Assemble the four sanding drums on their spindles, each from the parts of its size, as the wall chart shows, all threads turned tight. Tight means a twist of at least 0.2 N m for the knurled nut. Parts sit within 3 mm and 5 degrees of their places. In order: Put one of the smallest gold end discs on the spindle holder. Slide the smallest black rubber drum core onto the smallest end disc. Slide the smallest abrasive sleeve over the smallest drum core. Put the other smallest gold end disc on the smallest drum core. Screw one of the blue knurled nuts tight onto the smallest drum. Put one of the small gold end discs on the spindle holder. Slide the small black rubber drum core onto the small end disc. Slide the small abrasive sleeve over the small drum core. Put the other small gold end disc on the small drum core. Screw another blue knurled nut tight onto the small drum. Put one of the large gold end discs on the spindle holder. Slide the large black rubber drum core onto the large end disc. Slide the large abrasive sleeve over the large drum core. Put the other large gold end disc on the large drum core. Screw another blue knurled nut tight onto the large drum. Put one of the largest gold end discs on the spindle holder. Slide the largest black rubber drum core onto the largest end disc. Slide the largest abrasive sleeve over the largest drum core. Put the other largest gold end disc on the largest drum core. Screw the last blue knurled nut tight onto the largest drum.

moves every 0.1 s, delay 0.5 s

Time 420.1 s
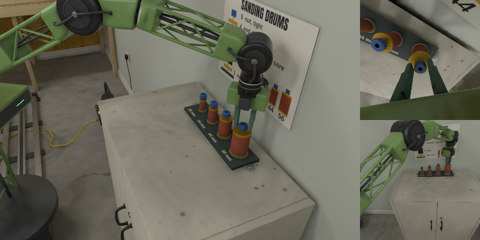C536 R549639431500600500597500474032e438555456

R500501500500461501500
R500501500500461500500
R500499500500461500500
R500499500500460500500
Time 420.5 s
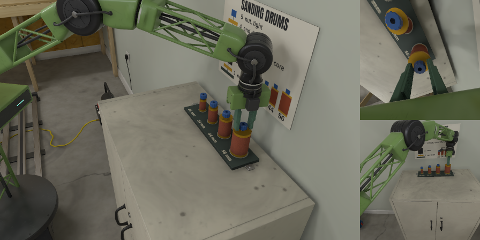C536 R549639431500600500594500534032e438555456

R500501500500460500500
R500499500500461500500
R500500500500461500500
R500501500500461500500
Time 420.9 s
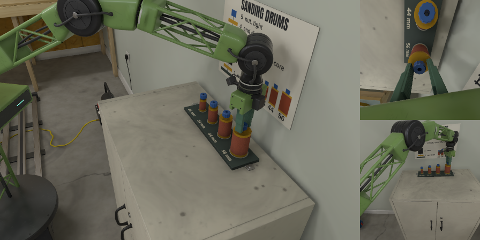C536 R549638431500600500558500582032e438555456

R500500500500461500500
R500500500500461501500
R500500500500461501500
R500500500500461500500
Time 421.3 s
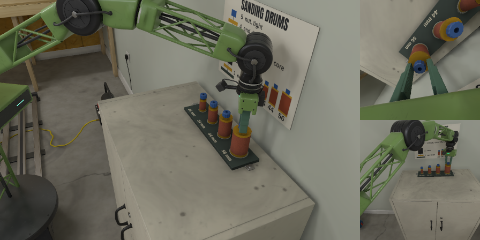C536 R549638431500600500500500600032e438555456

R500500500500461500500
R500499500500461500500
R500500500501461500500
R500500500501461500500
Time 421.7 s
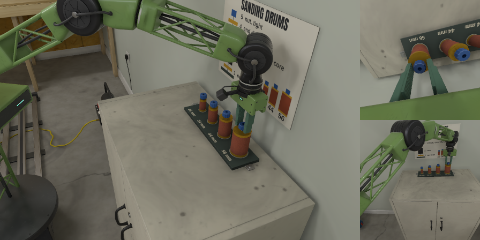C536 R549639431500600500443500582032e438555456

R500500500500461500500
R500500500500461500500
R500500500500461500500
R500501500500461500500
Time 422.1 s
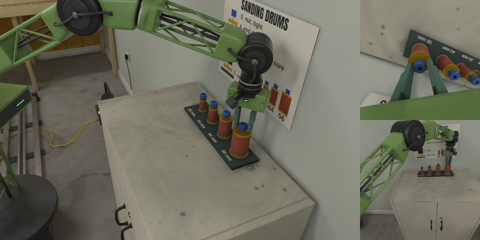C536 R549639431500600500406500535032e438555456

R500500500500473500484
R500499500500504500500
R500500500500530500500
R500500500500539500500
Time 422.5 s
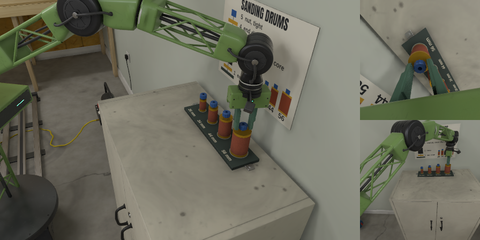C536 R549638431500600500403500475032e438555456

R500500500500540500500
R500500500500539500500
R500500500500539500500
R500500500500539500500
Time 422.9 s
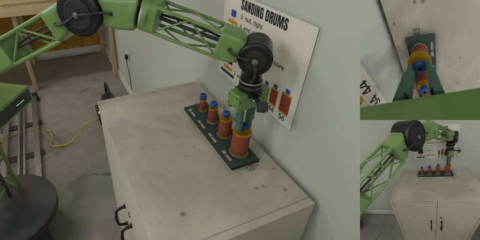C536 R549638431500600500408500460025e438555456

R500500500499539500500
R500500500499539500500
R500500500500539500500
R500500500500540500500
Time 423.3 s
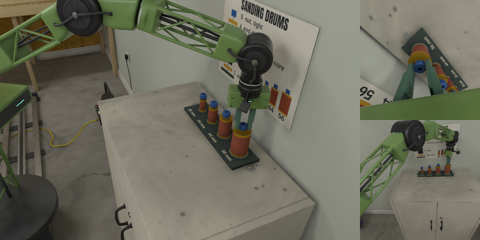C536 R549639431500600500402500520025e438555456

R500500500500540500500
R500500500500539500500
R500500500500539500500
R500500500500539500500
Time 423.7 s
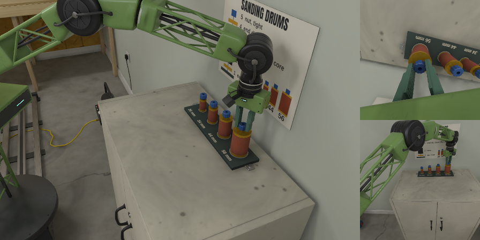C536 R549639431500600500431500572025e438555456

R500500500500539500500
R500500500500539500500
R500500500499539500500
R500500500499539500500
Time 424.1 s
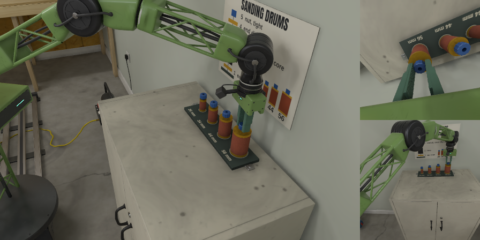C536 R549639431499600500485500599025e438555456

R500500500499540500500
R500500500499540500500
R500500500500539500500
R500500500500539500500
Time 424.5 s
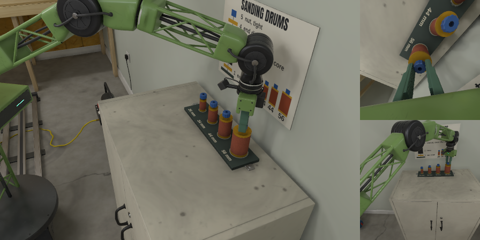C536 R549639431500600500544500590025e438555456

R500500500499539500500
R500500501500539500500
R500500501500539500500
R500500500500539500500
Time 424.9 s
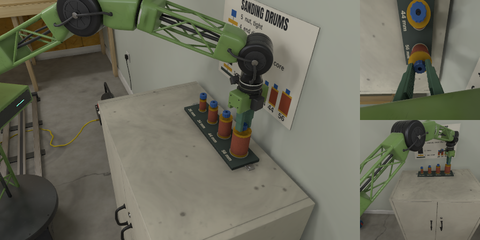C536 R549639431500600500588500548025e438555456

R500500500500539500500
R500500500500539500500
R500500501500529500500
R500500501500513500500
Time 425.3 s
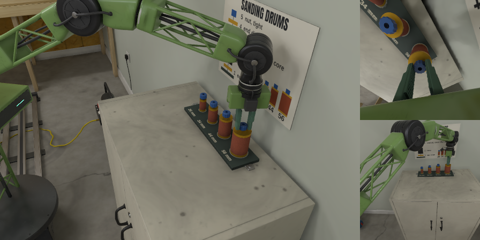C536 R549639431500600500599500490025e438555456

hold
hold
R500500500500483500510
R500500500500466500507
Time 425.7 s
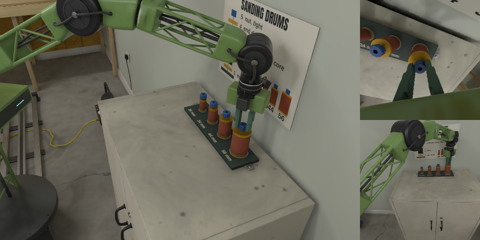C536 R549639431500600500577500437025e438555456

R500500500500461500500
R500500500500460500500
R500500500500460500500
R500500500500461500500
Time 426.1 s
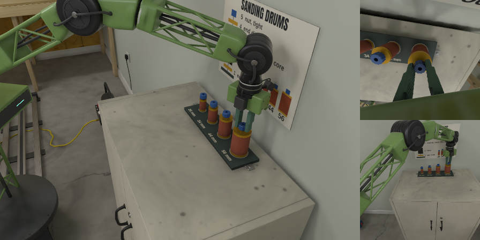C536 R549639431500600500576500435025e438555456

R500500500500461500500
R500500500500461500500
R500500500500461501500
R500500500500461501500
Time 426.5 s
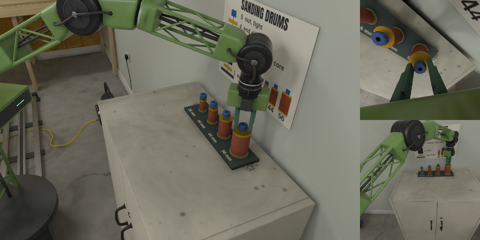C536 R549639431500600500599500490032e438555456

R501501500500461500500
R500500500500461500500
R500500500500461500500
R500500500500461500500
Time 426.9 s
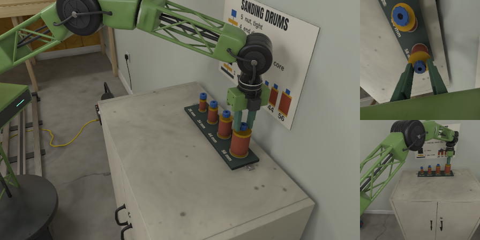C536 R549639431500600500588500548032e438555456

R500499500500461500500
R500500500500461500500
R500500500500461500500
R500500500500461500500
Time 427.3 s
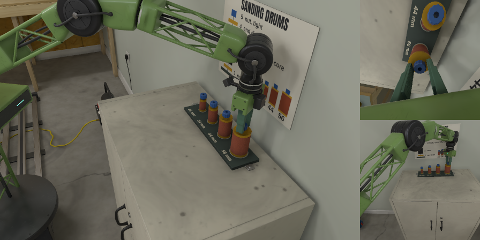C536 R549639431500600500544500590032e438555456

R500500500500461500500
R500500500500461500500
R500500500500461500500
R500500500500461500500
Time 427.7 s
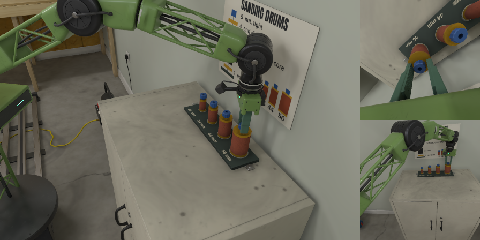C536 R549639431500600500485500599032e438555456

R500500500500461500500
R500500500500461500500
R500500500500461501500
R500500500500461501500
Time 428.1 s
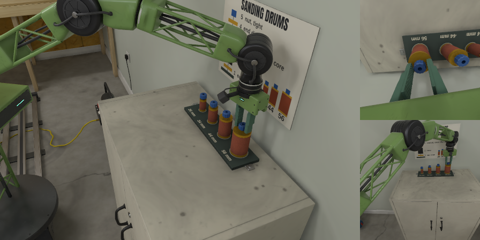C536 R549639431500600500432500573032e438555456

R500500500500461500500
R500500500500461500500
R500500500500461500500
R500501500500473500484
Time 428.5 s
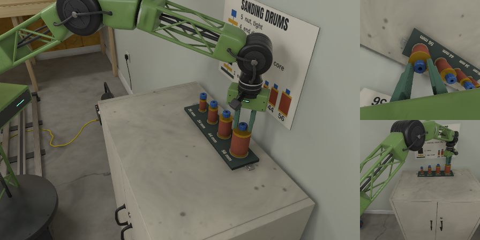C536 R549639431500600500402500521032e438555456

R500499500500504500500
R500500500500530500500
R500500500500539499500
R500500500500540500500
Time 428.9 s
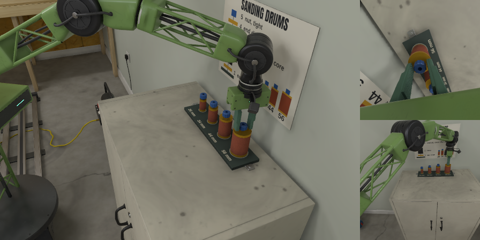C536 R549639431499600500408499461032e438555456

R500500500500540500500
R500500500500540500500
R500500500500539500500
R500500500500539500500
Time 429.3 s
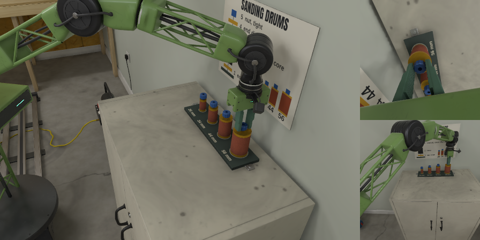C536 R549639431500600500403500475025e438555456

R500500500500539500500
R500500500500539500500
R500500500500539500500
R500500500500539500500
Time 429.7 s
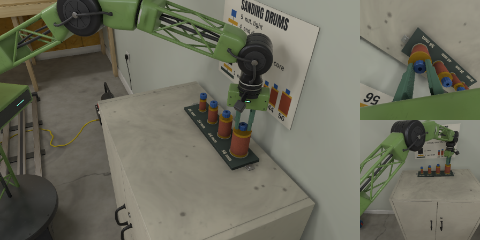C536 R549639431500600500406500535025e438555456

R500500500500539500500
R500500500500539500500
R500500500500539500500
R500500500500539500500
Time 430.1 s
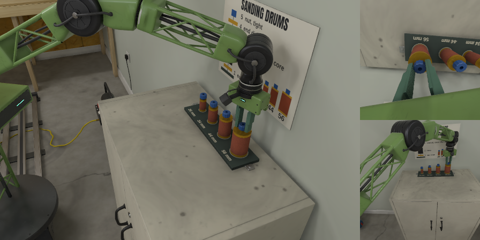C536 R549639431500600500443500582025e438555456

R500500500500539500500
R500500500500540500500
R500500500499540500500
R500500500499539500500
